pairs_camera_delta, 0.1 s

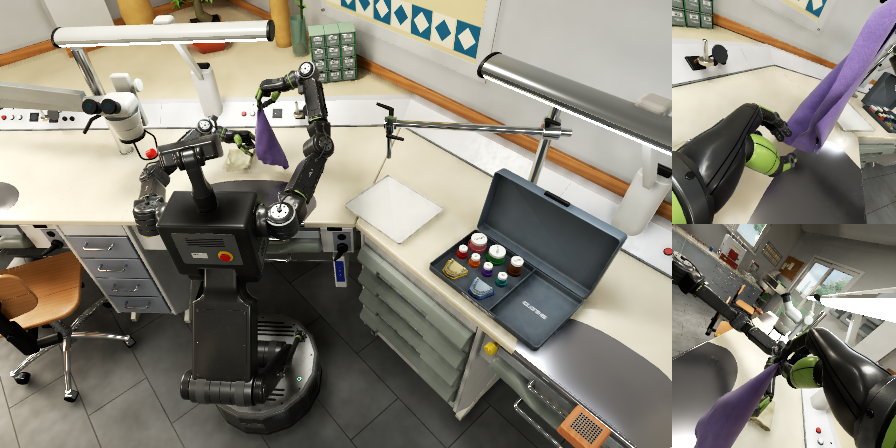R -278 -443 1705, -45 65 61, -89 -27 -37, 0, tips 17 55 118, 25 57 126, 5 44 119, -10 43 56, -22 42 51. L -338 -301 1865, 62 78 -9, -72 53 -45, 26, tips 16 -26 124, 24 -67 125, 6 -68 125, -10 -40 66, -21 -39 60. Base. Camera 1235, -6 -70 -71

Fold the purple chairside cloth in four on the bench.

R: position x=+0 y=+0 z=+0 rotation rx=+0.0 ry=+0.0 rz=-0.1 thumb thumb_x=+3 thumb_y=+18 thumb_z=-12 index index_x=-5 index_y=-17 index_z=-8 middle middle_x=+0 middle_y=-5 middle_z=-3 ring ring_x=+0 ring_y=+0 ring_z=+0 little little_x=+1 little_y=-1 little_z=+1 | L: position x=+7 y=+3 z=-5 rotation rx=+0.1 ry=+0.0 rz=-0.1 grip=-2 thumb thumb_x=-1 thumb_y=+0 thumb_z=+0 index index_x=-1 index_y=+0 index_z=+0 middle middle_x=+0 middle_y=+0 middle_z=+1 ring ring_x=+0 ring_y=+0 ring_z=-1 little little_x=+1 little_y=+0 little_z=+0 | base forward=+0 left=+0 turn_left=+0.0
